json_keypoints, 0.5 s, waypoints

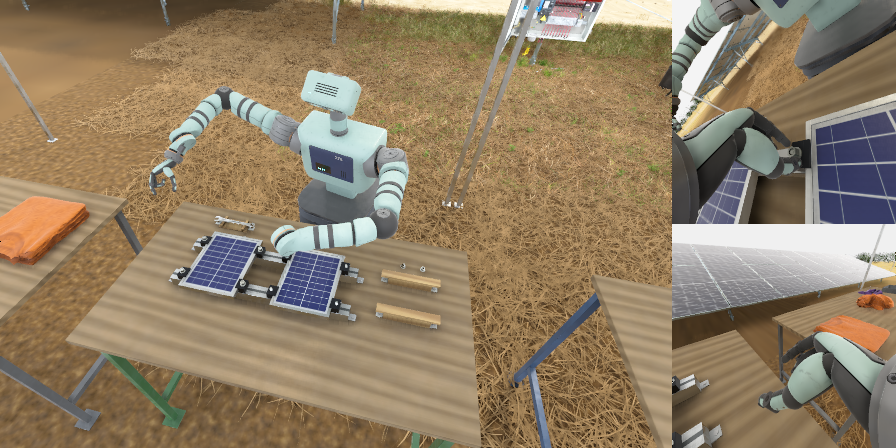R 517 -472 190, 49 50 -71, 71 -70 -1, 35, tips 13 7 105, 13 71 105, 5 36 62. L 476 12 79, -3 -4 -100, 66 75 -5, 9, tips 13 -24 104, 13 -55 105, 6 -36 62. Base. Camera 1089 499 966, -65 -31 -70, -46 89 3
{"right": {"points": [458.5, -532.4, 276.0, 497.5, -452.9, 190.6, 536.5, -491.1, 190.3], "thumb": [13.1, 6.6, 104.6], "index": [13.2, 71.2, 105.5], "middle": [5.4, 36.4, 61.9]}, "left": {"points": [480.1, 17.4, 198.4, 485.6, 23.5, 77.8, 466.3, 1.4, 79.4], "thumb": [12.9, -23.7, 104.2], "index": [12.9, -55.3, 105.1], "middle": [5.7, -36.0, 62.3]}, "base": [0.0, 0.0, 0.000]}

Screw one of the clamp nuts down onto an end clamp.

{"right": {"points": [458.8, -532.0, 276.4, 497.8, -452.9, 190.4, 536.8, -491.4, 190.3], "index": [13.2, 71.6, 105.5], "middle": [5.4, 36.7, 62.0]}, "left": {"points": [479.4, 17.7, 196.9, 482.5, 20.9, 76.5, 468.7, 4.2, 77.7], "thumb": [13.3, -28.7, 103.8], "index": [14.1, -46.1, 104.9], "middle": [5.7, -36.0, 62.5]}, "base": [0.1, 0.1, 0.000]}
